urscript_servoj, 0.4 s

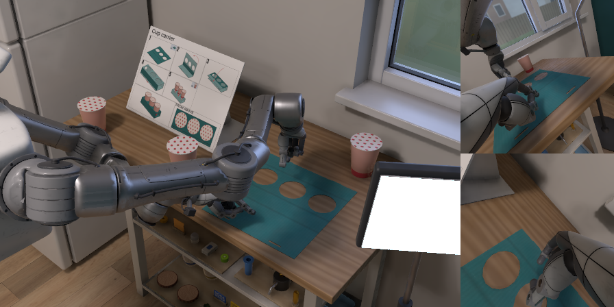R joints 70 33 -63 57 72 -66 14, 817 -200 54, -25 -11 -96, 89 37 -27, 18, tips 16 26 122, 17 75 124, 7 47 80, -11 43 71. L joints 55 1 -80 93 0 -83 94, 543 -249 32, 22 -22 -95, -95 16 -25, 0, tips 27 -85 102, 30 -114 134, 5 -43 70, -11 -41 63. Torso joints 690. Base. Camera -255 -1077 1108, 56 58 -59, 72 -70 0
servoj([1.2297, 0.5774, -1.1074, 0.9882, 1.2496, -1.1435, 0.2361]) # right
rq_move(210) # right
set_thumb([0.016, 0.026, 0.122]) # right
set_index([0.017, 0.075, 0.124]) # right
set_middle([0.007, 0.047, 0.080]) # right
set_ring([-0.011, 0.043, 0.071]) # right
servoj([0.9552, 0.0175, -1.3957, 1.6202, 0.0010, -1.4410, 1.6486]) # left
rq_move(255) # left
set_thumb([0.027, -0.085, 0.102]) # left
set_index([0.030, -0.114, 0.134]) # left
set_middle([0.005, -0.043, 0.070]) # left
set_ring([-0.011, -0.041, 0.063]) # left
set_torso([0.690])
set_base([0.000, 0.000, 0.0000])

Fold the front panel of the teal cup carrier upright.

servoj([1.2166, 0.5732, -1.1085, 0.9832, 1.2434, -1.1311, 0.2335]) # right
set_ring([-0.011, 0.044, 0.071]) # right
servoj([0.9325, 0.0110, -1.4142, 1.5771, -0.0233, -1.4013, 1.6603]) # left
set_thumb([0.027, -0.086, 0.102]) # left
set_index([0.031, -0.119, 0.131]) # left
set_middle([0.006, -0.043, 0.069]) # left
set_base([0.000, 0.000, -0.0002])
